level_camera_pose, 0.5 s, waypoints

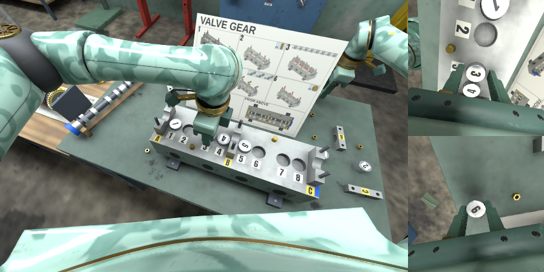R 453 466 454, 0 100 0, -34 0 -94, 34. L 16 394 226, -1 100 0, 34 0 94, 46. Base. Head -3 61. Camera 518, 0 87 49, 100 0 0
R613617364500600500466500406034 L504599306499600500534500594046 B500500500 E500500

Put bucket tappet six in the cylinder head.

R612586362500600499467499406024 L495583310499600500529500596046
